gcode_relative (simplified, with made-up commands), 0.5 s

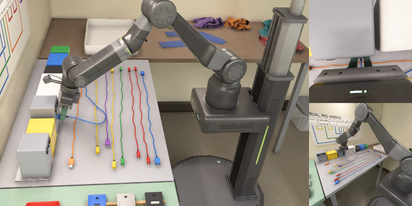R 746 112 848, 26 0 -97, -1 -100 0, 17. Base. Camera 564 1259 1689, -13 -82 -56, -99 11 6

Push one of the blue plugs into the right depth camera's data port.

G91 G1 X-0.3 Y0.1 Z0.2 A0.0 B0.0 C0.0 S26.8
